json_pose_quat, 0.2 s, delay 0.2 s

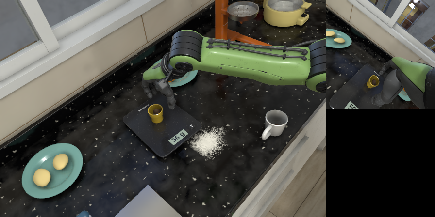R 613 -417 139, -1 0 -100, 73 -68 0, 64, tips 15 7 125, 21 86 126, 3 86 125, -12 87 122. Camera 521 116 675, 12 -67 -73, -99 -1 -14
{"arm": {"position": [0.613, -0.417, 0.139], "rotation": [0.001, -0.917, -0.398, 0.003], "gripper": 0.064, "thumb": [0.015, 0.007, 0.125], "index": [0.021, 0.086, 0.126], "middle": [0.003, 0.086, 0.125], "ring": [-0.012, 0.087, 0.122]}}

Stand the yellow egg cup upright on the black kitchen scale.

{"done": true}
